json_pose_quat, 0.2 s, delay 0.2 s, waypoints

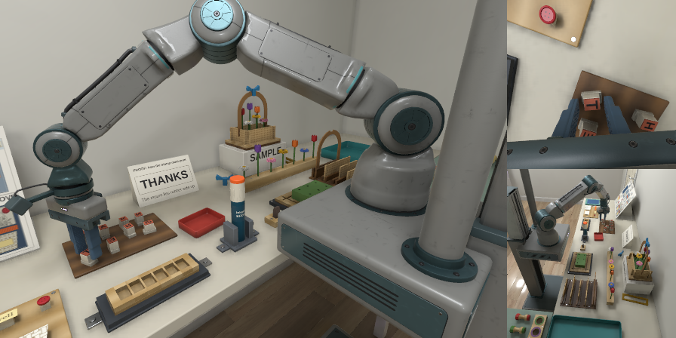R 437 499 38, 1 0 -100, 90 43 1, 34. Base. Camera -141 550 385, 71 -62 -34, -66 -75 0
{"arm": {"position": [0.437, 0.499, 0.038], "rotation": [0.003, 0.532, 0.847, 0.004], "gripper": 0.034}, "base": [0.000, 0.000, 0.000]}

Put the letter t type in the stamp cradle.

{"arm": {"position": [0.437, 0.499, 0.033]}}
